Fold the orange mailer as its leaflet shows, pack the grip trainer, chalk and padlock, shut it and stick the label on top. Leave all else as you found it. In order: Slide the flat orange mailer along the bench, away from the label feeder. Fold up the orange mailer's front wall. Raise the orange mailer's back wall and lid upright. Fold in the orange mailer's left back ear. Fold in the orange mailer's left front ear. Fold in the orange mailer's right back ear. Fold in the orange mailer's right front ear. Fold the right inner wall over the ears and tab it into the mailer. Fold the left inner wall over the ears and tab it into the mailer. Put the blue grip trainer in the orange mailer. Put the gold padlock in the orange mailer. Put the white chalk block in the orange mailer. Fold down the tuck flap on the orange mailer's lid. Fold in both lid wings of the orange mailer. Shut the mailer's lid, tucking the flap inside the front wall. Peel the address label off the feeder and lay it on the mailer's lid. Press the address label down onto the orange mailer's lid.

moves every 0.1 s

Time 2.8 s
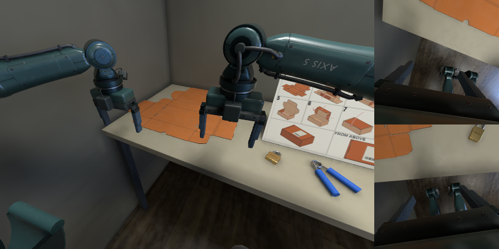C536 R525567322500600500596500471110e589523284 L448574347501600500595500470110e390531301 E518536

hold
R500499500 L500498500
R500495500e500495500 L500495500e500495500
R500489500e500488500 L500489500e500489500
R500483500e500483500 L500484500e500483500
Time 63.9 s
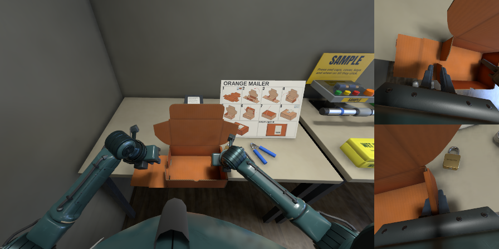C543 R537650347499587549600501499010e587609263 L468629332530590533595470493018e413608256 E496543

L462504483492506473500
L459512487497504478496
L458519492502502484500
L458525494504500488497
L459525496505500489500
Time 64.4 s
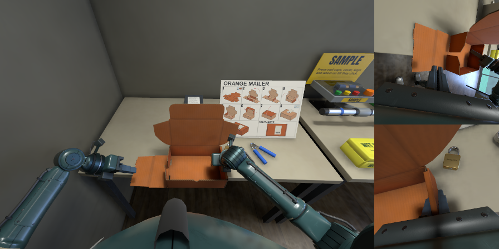C543 R537650347499587549600501499010e588609264 L447636326563573527578438488000e400605237 E496543

L464523496505500491500
L471519497505499493500
L483511499
hold
L500501501
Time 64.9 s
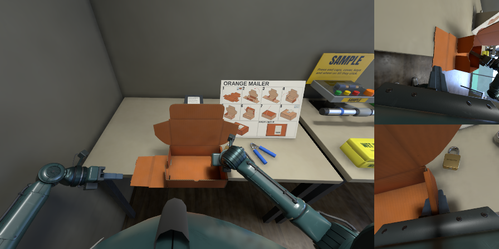C543 R537650347500587549600501499010e587609263 L434643325570564533571431484000e399605232 E496543

hold
hold
hold
L501513499501500499500
L501527499501500498500
L503538498502499496500
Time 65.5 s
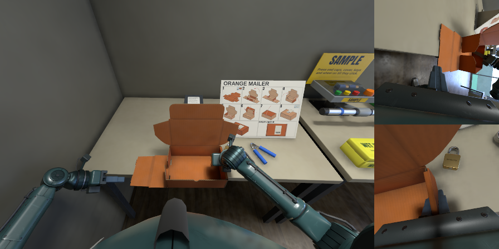C543 R538650347500587549600501499010e587609264 L434650325571562533569430483000e401606231 E496543

L506539499502498495500
L518530499502499494500
L529515501501501493500
L527497502501501495500
L517484502500501497500
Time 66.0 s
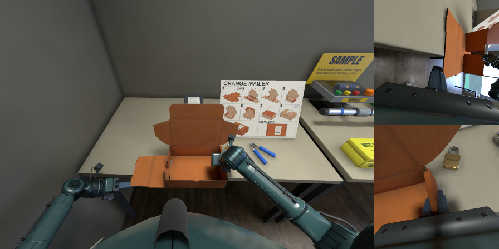C543 R538650347500587549600501499010e587609263 L444659325577554535562424481000e409611233 E496543

L509473500499501499500
L508466500497501501507
L511463501496501503500
L514464504496501503508
L516466508496501504500e496497514
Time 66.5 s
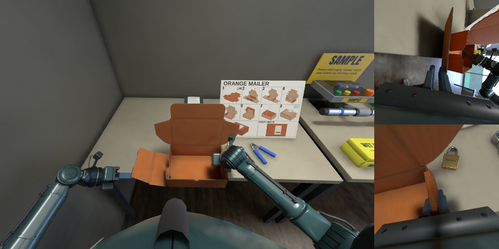C543 R538650347501587549600501498010e587609264 L449642326575558531564425484011e405609233 E496543

L517469512496501506513
L520473518497500507500
L521476523498499507525
L522481525499499507500
L522485527501498508536
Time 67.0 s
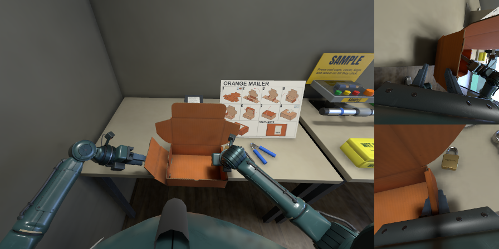C543 R538650347501587549600501498010e587609264 L460629336567568529573433488046e406607246 E496543

L524488527503497508500
L525491526505496508535
L526496521506496508500
L525500515506496509526
L525505510505496511500
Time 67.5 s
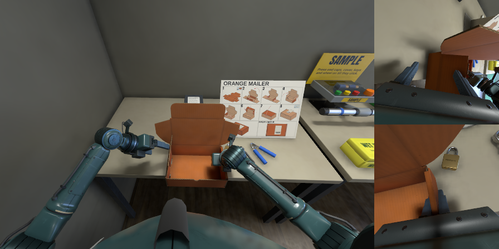C543 R538650347501587549600501498010e587609264 L473627347553575539584447488091e414607258 E496543

L524509508503496514509
L521515506502494519500
L516521504503493523497
L507525503504493525500
L499525502503494523500
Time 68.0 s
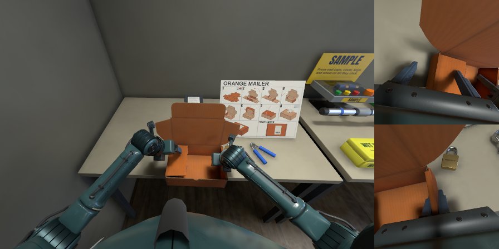C543 R538650347501587549600501497010e587609264 L481636349518586547598482495092e425608265 E496543

L497517501502496514500
L497507501501498505500
hold
hold
R498503500502499500500 L498508501501499504484
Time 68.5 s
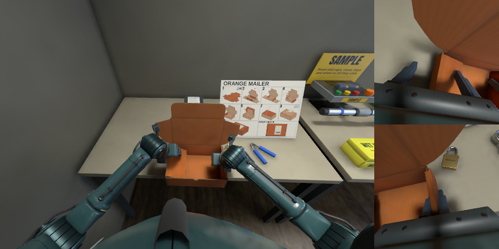C543 R538650347501587549600501498010e587609264 L480638349510587548599490497091e427608266 E496543

L498513501501498507460
L499516501501498508460
L499515501500498506460
L499515501500499504460
L499514500500500502461
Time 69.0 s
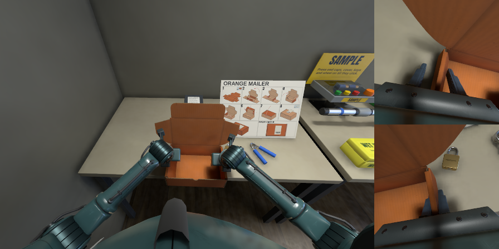C543 R538650347500587549600501498010e587609264 L480645350500587550600500500046e430609266 E496543

L500509500
L497506500
hold
R502503500
hold
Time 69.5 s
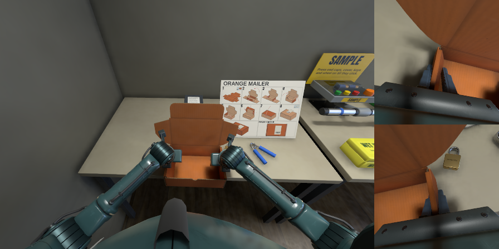C543 R537650347500587549600501498010e587609264 L482646349502586551600498499023e431609266 E496543

L492505501499498503490
L492505501499498503490
L493505501499498503490
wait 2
L492505501499499503500
L493506501499499504490
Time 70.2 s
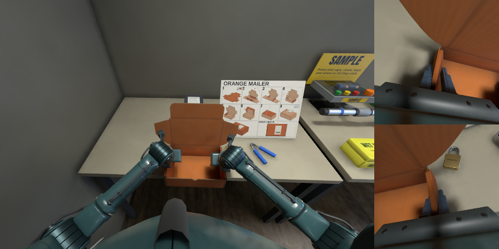C543 R537650347500587549600501498010e587609264 L482646350504586551600496499020e430609265 E496543

L493506501499499505490
L494506501499498505490
L494506501499498505490
L494506501499499505491
L495506501499499504492
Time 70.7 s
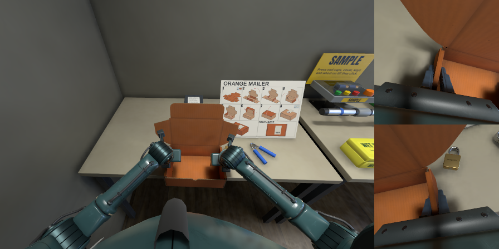C543 R537650347500587549600501498010e587609264 L481645350503586551600497499015e430609266 E496543

L495507501499499504492
L496507501499499504493
L498506501499499503495
L498506501498499502495
L497505501498498501495
L495504501
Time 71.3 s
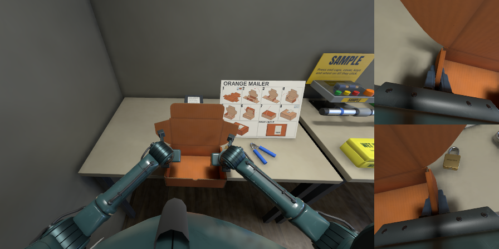C543 R537650347500587550600501498010e587609264 L480645350501586551600500499009e430609266 E496543

L494503501
L492502501
hold
hold
hold
L496507501498498501509
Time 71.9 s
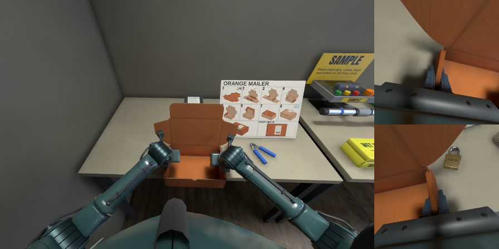C543 R537650347500587550600501498010e587609264 L480645349501586551600499498009e430609265 E496543

L498513501
L499518500499498501509
L499520499
L498520499
L497518499499499501509
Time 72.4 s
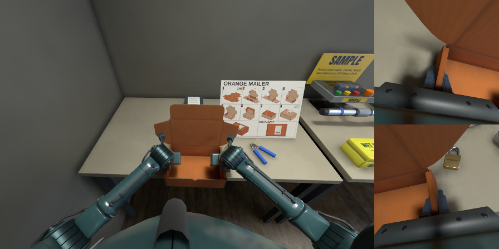C543 R537650347500587550600501498010e587609264 L480650350501587550600500500010e431610265 E496543

L497521498
L496524498
hold
L496523499
hold
hold
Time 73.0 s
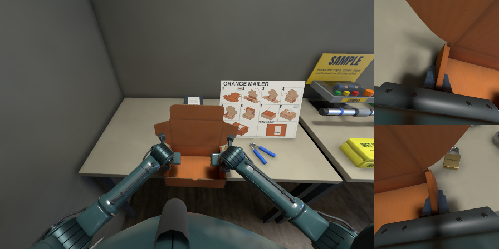C543 R537650347500587550600501498010e587609265 L480651350501588548600500500010e432610266 E496543

R500503512501498500506 L495520509503499501506
R498502524 L493517520503498501500
R496502534501498500500 L492514530503498501500
R495502536501498500500 L491511533503498501500
R495501536501497500500 L491507533503498501500
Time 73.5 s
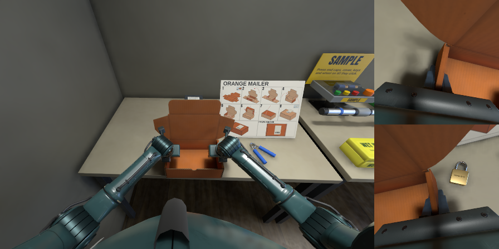C543 R535650360499587550600501501010e582607272 L478651360499588547600500502009e434607272 E496543

R495501535501497500500 L492504532503498501500
R495500533501497500500 L492501530
R496500528501498500531 L493499526503499501530
R498500518 L496499517
L498500507503500500500
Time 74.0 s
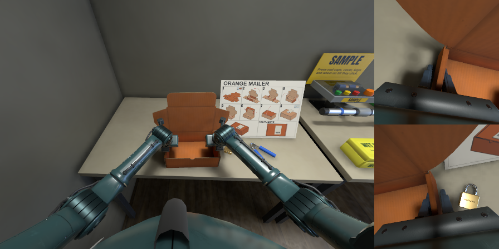C543 R533650372498587550600500504025e576604282 L476650371497588548600501505026e439601279 E496543

hold
hold
hold
R500499500500499500500 L500501500
R500492500 L500493500
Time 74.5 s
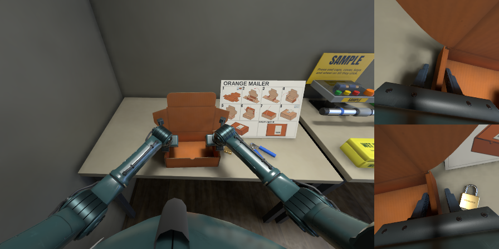C543 R533649372497587550600500505040e576604282 L476650371497587549600500505039e438602279 E496543

R500483500 L500484500500500500500e494497503
R500474499498500500500 L500474499498500500500
R501470497495500500500 L500469496495500500500
R501463494492500500500 L499462494493500499500
R502460492490500500500 L499460492491500499500
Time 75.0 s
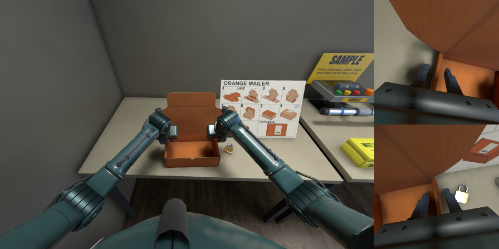C543 R534634370497590543600501505040e577601285 L476634368498590543600500505039e436599282 E496543

R502462492491500499500e501484517 L498462493491500500500
R501471494492500499500e500486515 L500471494492500500500
R501484496 L500484496495500500500
hold
R500500500 L500500500
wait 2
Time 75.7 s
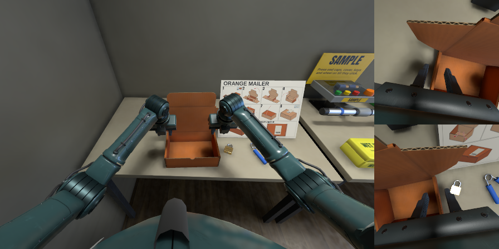C543 R534624368498594535600500505040e577596291 L475624366498594534600500504039e437594287 E496543

hold
R512498499499497500540
R525495498497493499540
R540494497496489499540
R548495495495487499536
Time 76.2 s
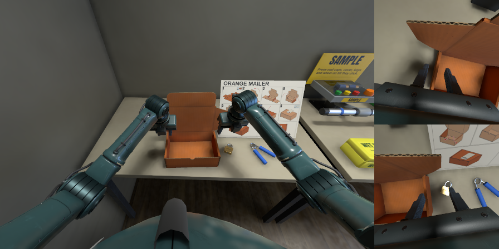C543 R546622367495595531599499517064e584594290 L475624366498594534600500504039e437594287 E496543

R554501495494485498500
R554507495494485498500
R554514495494485498500
R553519495494486498500
R551522495495486498500
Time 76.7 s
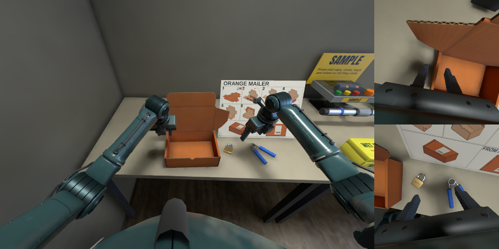C543 R574628365492598519591499542086e599588285 L475624366498594534600500504039e437594287 E496543

R549522495495486498500
R541519496496488499500
R530514498497492499500
R516507499498496499500
hold
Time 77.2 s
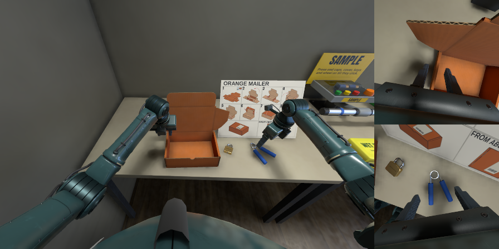C543 R590635363492599512583501556086e604585283 L475624366498594534600500504039e437594287 E496543

hold
hold
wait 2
R499500499
hold
hold
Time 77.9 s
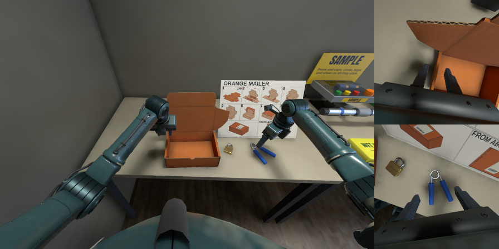C543 R590635363492599512583500556086e605585283 L475624366498594534600500504039e437594287 E496543

hold
R499511501
R498523502
R497532502500501500500
R498532503501501500497
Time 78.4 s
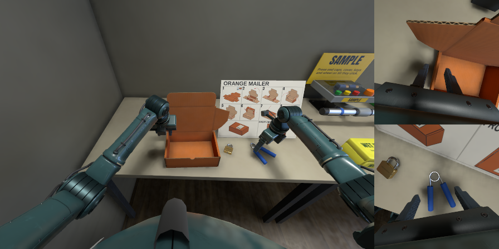C543 R589645364492599512584500555086e602587283 L475624366498594534600500504039e437594287 E496543

R498527502
R499520502
R499515502500501500500
R499513501
R499507501
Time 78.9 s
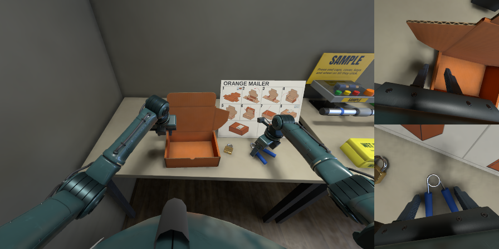C543 R589654365492599512584500554083e598590284 L475624366498594534600500504039e437594287 E496543

R499503500
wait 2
R499501500
R499501500500500500497
R499500500
hold
R500500501500499500497
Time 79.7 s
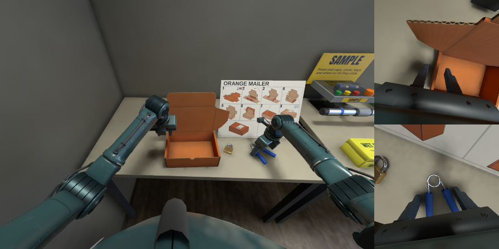C543 R588654365492599512584500554080e598590284 L475624366498594534600500504039e437594287 E496543

hold
R500500500500500500497
hold
R500500500500500500497
hold
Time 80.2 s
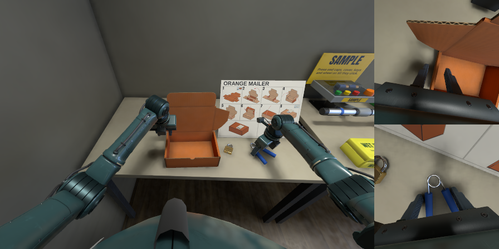C543 R588654365492599512584500555071e598590284 L475624366498594534600500504039e437594287 E496543

R500500500500500500497
hold
R500500500500500500497
hold
R500500500500500500497
hold
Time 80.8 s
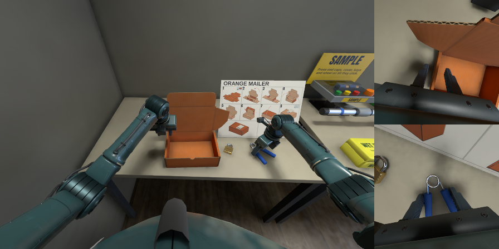C543 R588654365492599512584500555064e598590284 L475624366498594534600500504039e437594287 E496543

hold
R500500500500500500497
hold
R500499500500500500497
R500492500
R500483500500500500497
R500475500
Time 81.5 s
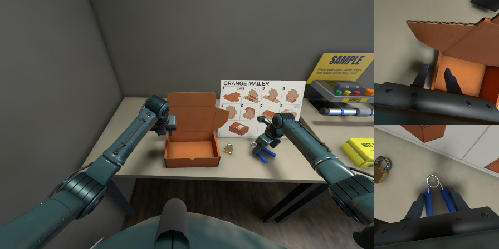C543 R588651365492599512584500555060e599589284 L475624366498594534600500504039e437594287 E496543

R500471500500500500497
R500473500
R500478500
R501487500500500500497
hold
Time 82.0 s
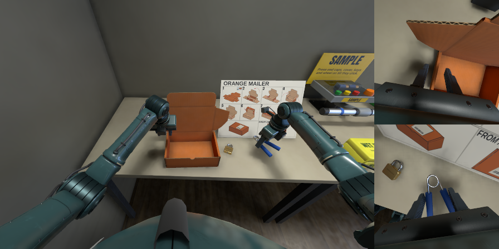C543 R589639365492599512584500555057e602587284 L475624366498594534600500504039e437594287 E496543

hold
R499500500500500500497
R499500500
hold
R498499500500501500497
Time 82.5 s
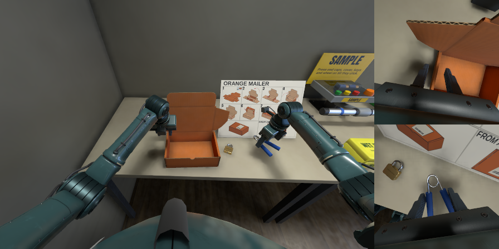C543 R588639365492599512584500555055e602587284 L475624366498594534600500504039e437594287 E496543

R488494500500503500500
R476487499500505500500
R464480499500507500500
R456476499500510500497
R452476499500511500500
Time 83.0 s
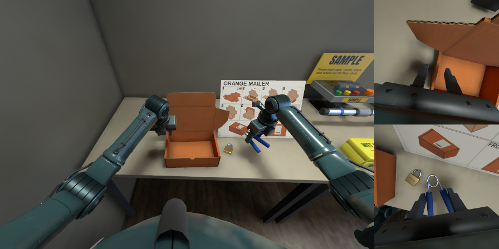C543 R572630364494599513590500543053e598588286 L475624366498594534600501504039e437594287 E496543

R450478498500511500500
R449481498500511500500
R449484499500511500500
R448489499500511501500
R446494498500511501497
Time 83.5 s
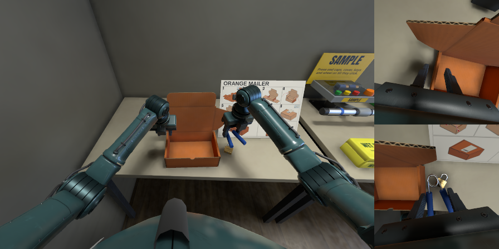C543 R545622363496599515597500524053e585590293 L475624366498594534600501504039e437594287 E496543

R447503498500511500500
R448510499500511500500
R451515498500511500500
R456518499500510500500
R471524499500506501500
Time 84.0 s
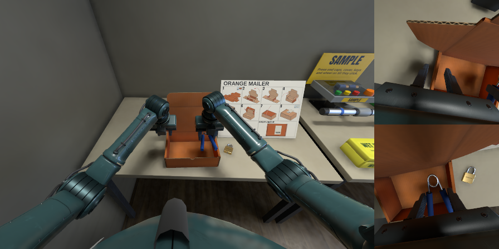C543 R520629362499599515600500505052e565593296 L475624366498594534600500504039e437594287 E496543

R485531499500503501500
R496537500
R499538500e499506494
R501533500
R501527500
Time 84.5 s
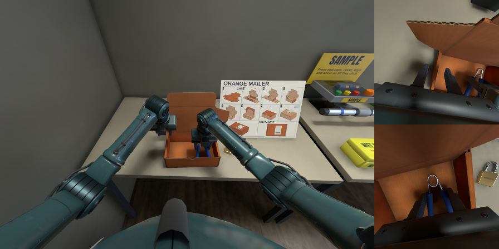C543 R518647362499599515600501504052e562596293 L475624366498594534600500504039e437594287 E496543

R500521499
R500515499
R500507500
R500502500500500500524
hold
